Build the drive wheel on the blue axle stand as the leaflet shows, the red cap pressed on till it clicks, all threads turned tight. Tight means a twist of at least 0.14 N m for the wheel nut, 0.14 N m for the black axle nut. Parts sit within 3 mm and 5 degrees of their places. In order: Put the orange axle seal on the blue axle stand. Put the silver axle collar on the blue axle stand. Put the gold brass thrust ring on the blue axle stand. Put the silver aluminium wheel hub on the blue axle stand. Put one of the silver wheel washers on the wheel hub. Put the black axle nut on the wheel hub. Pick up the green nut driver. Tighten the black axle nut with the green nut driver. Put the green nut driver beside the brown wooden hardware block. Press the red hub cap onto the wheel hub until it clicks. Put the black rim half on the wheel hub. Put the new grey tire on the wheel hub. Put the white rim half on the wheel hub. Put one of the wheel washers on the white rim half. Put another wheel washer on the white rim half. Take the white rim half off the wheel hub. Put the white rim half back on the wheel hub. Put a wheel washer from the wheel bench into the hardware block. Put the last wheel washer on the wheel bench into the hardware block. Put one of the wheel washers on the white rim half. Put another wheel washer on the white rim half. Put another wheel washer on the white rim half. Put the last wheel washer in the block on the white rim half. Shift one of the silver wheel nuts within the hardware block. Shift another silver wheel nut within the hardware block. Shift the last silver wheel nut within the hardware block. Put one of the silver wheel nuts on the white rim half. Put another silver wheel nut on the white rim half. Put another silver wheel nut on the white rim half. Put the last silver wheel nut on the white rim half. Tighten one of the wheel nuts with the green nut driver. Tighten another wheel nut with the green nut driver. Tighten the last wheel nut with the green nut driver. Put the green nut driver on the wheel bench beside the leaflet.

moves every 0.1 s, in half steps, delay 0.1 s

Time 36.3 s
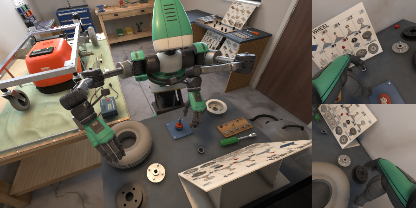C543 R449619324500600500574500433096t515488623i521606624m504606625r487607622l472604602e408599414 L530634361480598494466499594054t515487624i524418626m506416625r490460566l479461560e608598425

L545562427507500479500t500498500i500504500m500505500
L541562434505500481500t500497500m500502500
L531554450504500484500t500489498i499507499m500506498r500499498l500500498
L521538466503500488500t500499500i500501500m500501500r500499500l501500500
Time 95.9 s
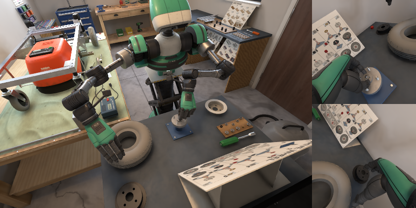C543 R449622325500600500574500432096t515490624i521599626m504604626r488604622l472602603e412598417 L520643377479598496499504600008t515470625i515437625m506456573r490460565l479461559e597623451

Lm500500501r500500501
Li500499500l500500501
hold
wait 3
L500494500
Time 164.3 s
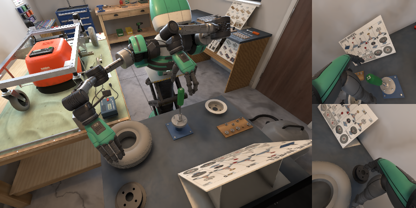C543 R449622324500600500574500432096t515490624i521599626m504604626r488604622l472602603e412598417 L521592376500600500439500580096t515512623i524394624m506395625r490460566l478461559e574559446

Lt500488501i500511501m500508500
L500500500500502500500t500483501i500516501m500513500
Lt500486500i500513500m500513500
Lt500487500i500512500m500512500
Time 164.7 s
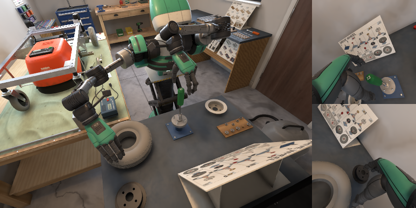C543 R449622324500600500574500432096t515490624i521599626m504604626r488604622l472602603e412598417 L521593376500600500440500580082t515501624i524405625m506402625r490460566l478461559e574559446

Lt500487500i500513500m500512500
Lt500487500i500513500m500512500
Lt500496500i500505500m500512500
Lt500498500i500505500m500505500
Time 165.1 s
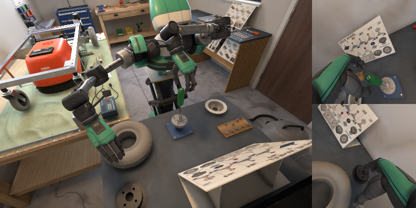C543 R449622324500600500574500432096t515490624i521599626m504604626r488604622l472602603e412598417 L521593376500600500441500580049t515484624i524422625m506418625r490460566l478461559e574559446

Lt500498500m500504500
Lt500501500i499500500m500500501
Lt501495500i500502500m500504500
L501506503t500498500i500501500m500501500
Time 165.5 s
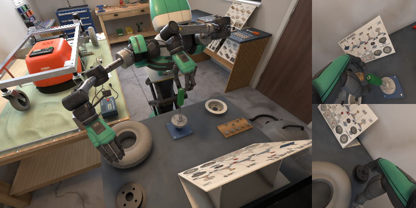C543 R449622324500600500574500432096t515490624i521599626m504604626r488604622l472602603e412598417 L521593376500600500441500580042t515482624i524426625m506425625r490460566l478461559e574559446

L501518503t501493500i500504500m500503499r500500499
L500526500t500501500i500499500m500499500r500500501
L500528500t500501500i500499500m500499500r500500501
L500528500
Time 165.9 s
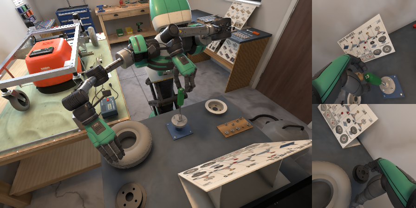C543 R449622324500600500574500432096t515490624i521599626m504604626r488604622l472602603e412598417 L521596377500600500441500580035t515478624i523428625m506427625r490460566l478461559e575561445

L500528500e505506498
L500528500e506504501
L499526502
L499518502
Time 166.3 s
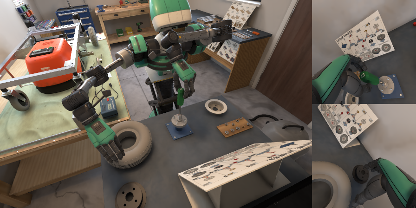C543 R449621324500600500574500432096t515490624i521599626m504604626r488604622l472602603e412598417 L521602376500600500441500580039t515480624i524426625m506426625r490460566l478461559e577562444

L500506500
hold
hold
Lt500499500i500501500m500501500
Lt500496500i500505500m500505500
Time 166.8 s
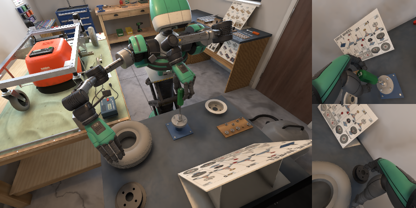C543 R449622324500600500574500432096t515490624i521599626m504604626r488604622l472602603e412598417 L521604377500600500441500580039t515480624i524426625m506426625r490460566l478461559e577563444

hold
Lt500496500i500505500m500505500
Lt500497500i500505500m500505500
Lt500497500i500505500m500505500
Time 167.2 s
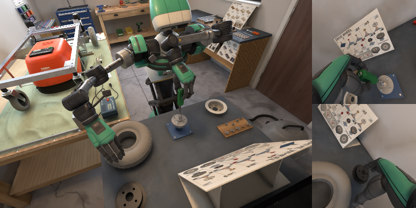C543 R449622324500600500574500432096t515490624i521599626m504604626r488604622l472602603e412598417 L521604376500600500441500580029t515476624i524432625m506432625r490460566l478461559e577563444

Lt500501500i500499500m500505500
Li500499500m500505500
Lt500499500i500502500m500501500
Lt500492499i500505499m500501499r500500499
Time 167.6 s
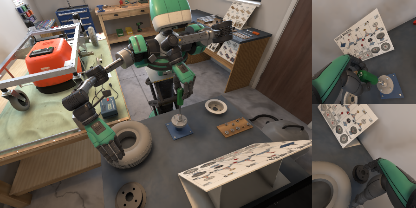C543 R449622324500600500574500432096t515490624i521599626m504604626r488604622l472602603e412598417 L521604376500600500441500580027t515477624i524432626m506437626r490460566l478461559e577563444

Lt500488498i499506499m500502499r500500497l501500497
L500500500500504500500m500503498
L500500500500512500500i499506498m500504498r500500497
L502498501500540500500t501490498r500500497l501500498
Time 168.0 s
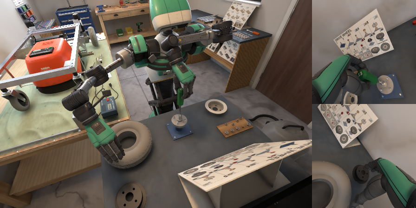C543 R449622324500600500574500432096t515490624i521599626m504604626r488604622l472602603e412598417 L521604376500600500442500582024t515474624i524434626m506436625r490460564l479461557e577563444

L502498501500574500500r500500497l500500498
L502498501500596500500t501489497r500500497l500500498e581528520
L502498501497602501500t502488497i499507498m500505498r500500497l500500498
L502496501497604501500t502486496i499508498m500506498l500499498e565542515
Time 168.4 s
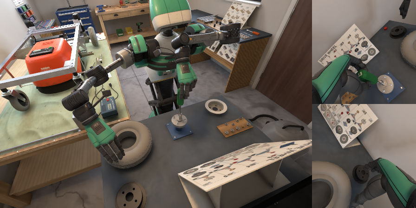C543 R449622324500600500574500432096t515490624i521599626m504604626r488604622l472602603e412598417 L521604377500600501492499600024t515474624i524434625m506436625r490460560l479461554e588567446

L502496501497604501500r500499497l500499498
L501496498499604502500l500499498
L501498498499604502500t501487497
L501498498499604502500r499499499l500499499
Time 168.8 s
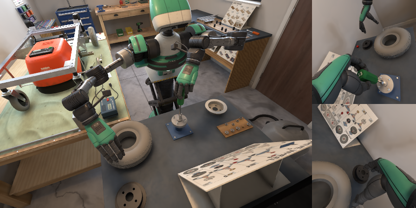C543 R449622324500600500574500432096t515490624i521599626m504604626r488604622l472602603e412598417 L521604376500600501561499579023t515474624i524434625m507437625r490459557l478459552e598577447

L502498501498604499500e464532473
L499498502498604499500
L499500502500604500500r500498499
L497500501500594500500e407490469
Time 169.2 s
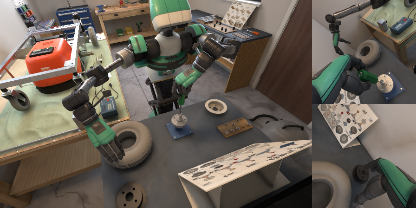C543 R449622324500600500574500432096t515490624i521599626m504604626r488604622l472602603e412598417 L521604376500600500599500517023t515474624i524434625m507437625r490459556l478459551e591584442

L497502501500578500500e407468479
L499502502498568499500e402456486
L502500501498550499500
L502500501498526499500
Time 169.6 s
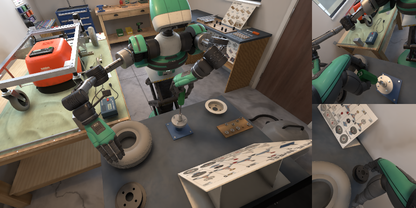C543 R449621324500600500574500432096t515490624i521599626m504604626r488604622l472602603e412598417 L521604377500600500593501463023t515474624i524434625m507437625r490457556l478458551e572579438

hold
hold
hold
hold
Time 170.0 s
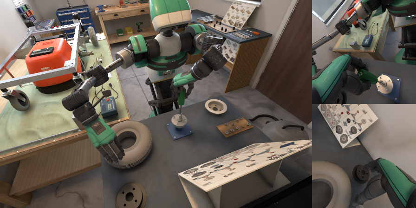C543 R449622324500600500574500432096t515490624i521599626m504604626r488604622l472602603e412598417 L521604377500600500590500457023t515474624i524434625m507437625r490457556l478458551e565578438

hold
L500502500
hold
hold
L500502500500498500500t501490498i499506499m499504499
